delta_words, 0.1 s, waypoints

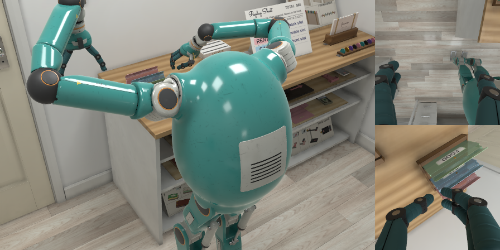R -34 891 1623, -53 81 25, -85 -47 -26, 12, tips 0 -15 146, 12 14 147, -12 14 147. L -335 666 1162, -1 100 -1, 86 1 51, 126, tips 0 75 145, 12 -74 147, -12 -74 147. Base. Camera 1059, 1 60 80, 100 -2 0

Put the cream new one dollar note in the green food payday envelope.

R right 55 up 1 away 9 tipnear 2 cw 2 tipright 2 open 1t500499500i500499500m500501500 L up 1 near 1 tipright 1 B500500500
